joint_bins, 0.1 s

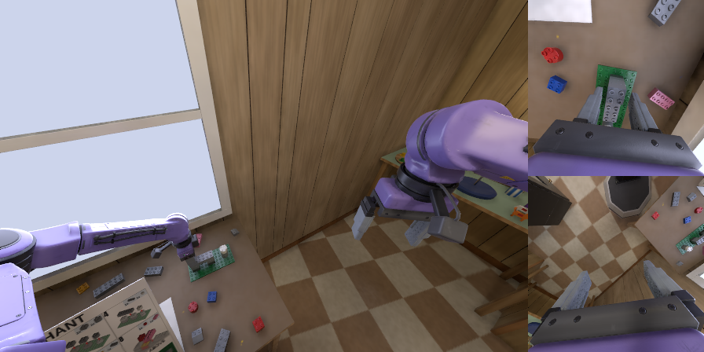R joints 152 54 61 118 -10 -118 96, 374 -201 489, 0 0 -100, 0 100 0, 94. L joints 103 63 43 103 -75 -64 0, 456 351 95, 1 0 -100, 83 56 1, 48. Torso joints 827. Base. Camera 136 12 796, 78 10 -61, 13 -99 0

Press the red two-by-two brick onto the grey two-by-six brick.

128 128 128 127 129 127 128 255 131 119 131 130 134 123 138 129 127 128 128 128
